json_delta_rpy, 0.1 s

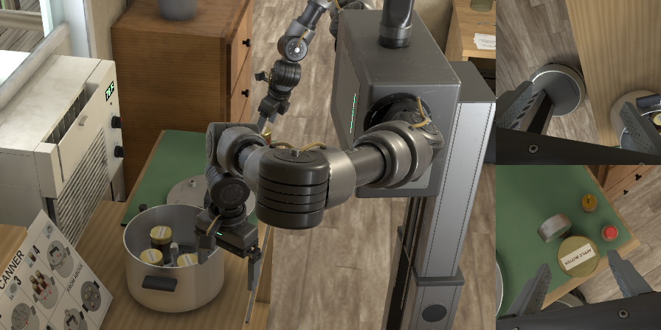R 247 -609 134, 25 -18 -95, -58 -82 0, 71. L 401 315 369, -1 0 -100, 77 -64 0, 110. Base. Camera 441 1367 1334, -6 -82 -56, -100 6 2

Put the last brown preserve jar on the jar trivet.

{}
